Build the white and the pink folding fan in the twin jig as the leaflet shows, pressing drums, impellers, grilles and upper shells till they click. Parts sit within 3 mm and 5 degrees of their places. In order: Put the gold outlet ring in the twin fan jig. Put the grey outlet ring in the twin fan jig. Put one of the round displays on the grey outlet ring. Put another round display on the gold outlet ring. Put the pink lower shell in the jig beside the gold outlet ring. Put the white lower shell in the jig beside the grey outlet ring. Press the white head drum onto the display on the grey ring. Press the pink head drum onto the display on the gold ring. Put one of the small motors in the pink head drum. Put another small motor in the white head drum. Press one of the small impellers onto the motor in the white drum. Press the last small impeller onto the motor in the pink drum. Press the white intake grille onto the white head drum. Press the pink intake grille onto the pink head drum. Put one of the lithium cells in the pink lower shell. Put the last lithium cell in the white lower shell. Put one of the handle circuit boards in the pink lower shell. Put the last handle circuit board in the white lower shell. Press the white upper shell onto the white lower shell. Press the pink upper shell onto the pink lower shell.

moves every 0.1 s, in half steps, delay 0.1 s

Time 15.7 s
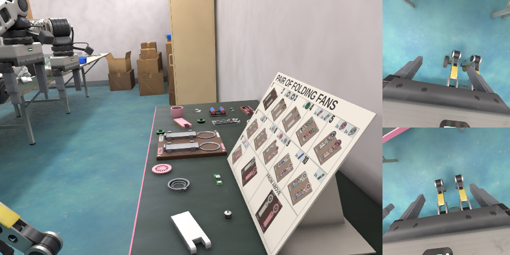C519 R393535437500600500492500400110e383510373 L390548507500600500492500400110e342497561

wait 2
L500500503500498500500
L500498507499496498500
L502498513499496498500
L502498519497494500500e483506508
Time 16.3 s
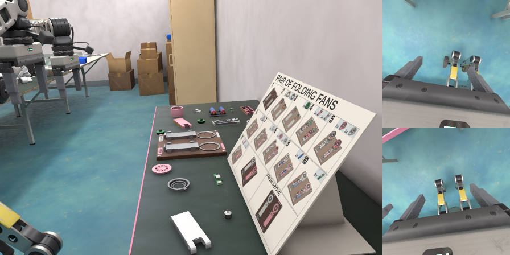C519 R393535437500600500492500400110e383510373 L390548508501600499494499400110e342498562

L501496522496490498500e477506509
L502494526495488496500e477512512
L501496529495488496500e476518515
L501498532495486496500e475522516
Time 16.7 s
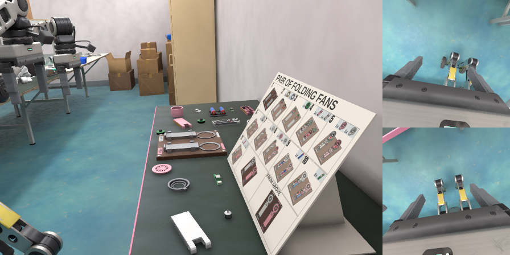C519 R393535437500600500492500400110e383510373 L390547513503600496501496400110e338500564

L499500533493486498500e473524517
L498502534492486499500e474530519
L498504534490486497500e474534519
L499508533489486498500e477538519
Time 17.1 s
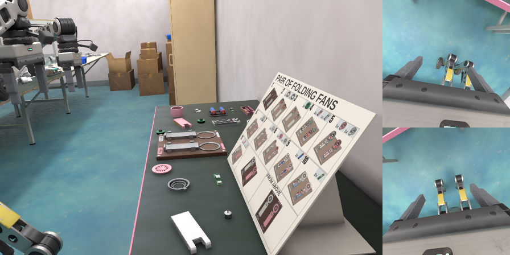C519 R393535437500600500492500400110e383510373 L390547521505599490512490401110e332506568

L499510528489488498500e482544519
L499514526487490500500e485546516
L501516522488492501500e491544514
L504518515487494502500
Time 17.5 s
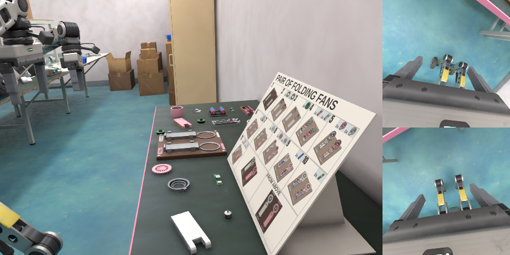C519 R393535437500600500492500400110e383510373 L390550527507598481520480404110e327516573

L506520508487496502500e507552512
L507522502488498501500e510552510
L509522496488500501500e518550507
L512520489490504503500e526546505
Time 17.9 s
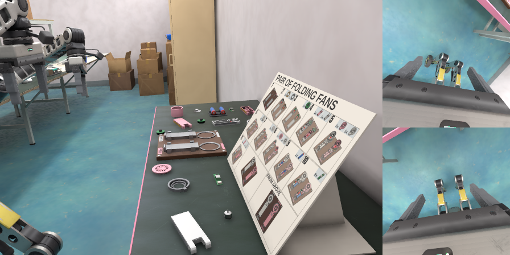C519 R393535437500600500492500400110e383510373 L392554528507596472523471407110e328527575

L514518485492506503500e534538502
L516516478495508504500
L517514475497510502500e544532495
Re500500500 L519512471498512501500e542518493
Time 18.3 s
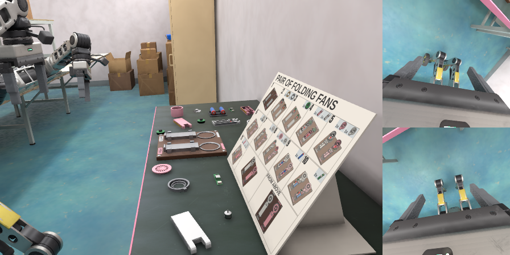C519 R393535437500600500492500400110e383510373 L395558524503594466519466408110e336536576

L519508471501514502500e547512493
Re499500498 L519504468506514501500e553504488
Re499500498 L519502471508514501500e548496487
L517498475510512500500e546492485
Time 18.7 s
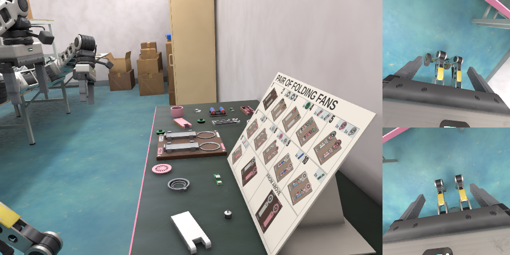C519 R393535437500600500492500400110e383510373 L399560518498595468510469406110e346539574

Re500496500 L517496475512512499500e541486485
L516496478513512498500e535480484
L514492482513510498500e532474483
L512492486513508498500e530472483
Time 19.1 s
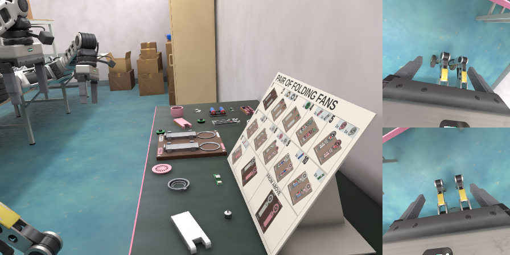C519 R393535437500600500492500400110e382510372 L402559513496597477501478403110e355536570

L512490489515506496500e525476487
L510490490515506496500e524474485
L508492494515506496500e519474486
L508490497513504498500e514478489
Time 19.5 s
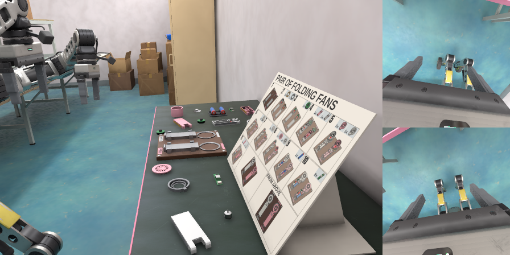C519 R393535437500600500492500400110e382509372 L405557510498599489495489401110e361530567

L506490498512502499500e513476488
L506492498510502497500e508480491
L504494499508502497500e505486494
L503496500506500498500
